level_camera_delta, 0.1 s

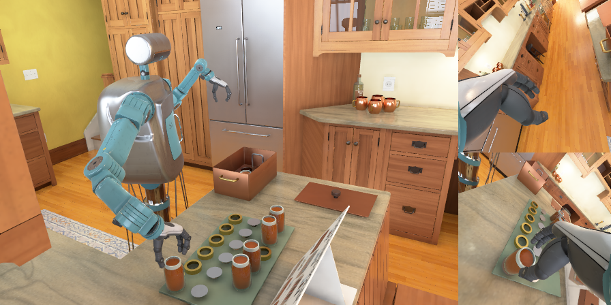R -195 616 803, 0 100 0, 64 0 77, 61, tips 15 9 125, 24 85 126, 6 84 126. L -64 413 1936, 0 100 0, -99 0 -14, 44, tips 15 -18 124, 24 -76 125, 6 -76 126. Base. Camera 735, -2 36 93, 100 5 0

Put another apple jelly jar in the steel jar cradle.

R500517500500500501501t500500500i500500500m500500500 L500500500500500500501t500500500i500500500 B500500500
